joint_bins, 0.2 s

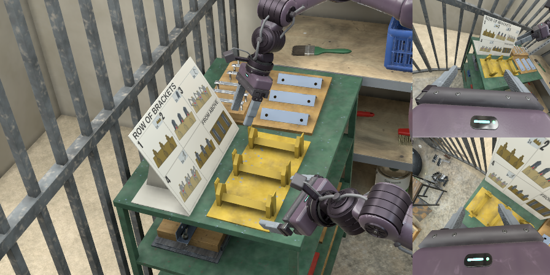R joints 92 38 -83 101 -73 -5 -57, 550 -62 307, 32 30 -90, 52 -85 -10, 78. L joints -34 46 55 137 -69 8 -93, 409 284 340, 66 -55 -51, -46 -83 31, 110. Torso joints 860. Base. Camera 305 1174 1238, 21 -75 -62, -98 -20 -9

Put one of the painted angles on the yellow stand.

102 150 151 135 129 127 109 181 128 128 128 128 128 128 128 255 128 128 128 128
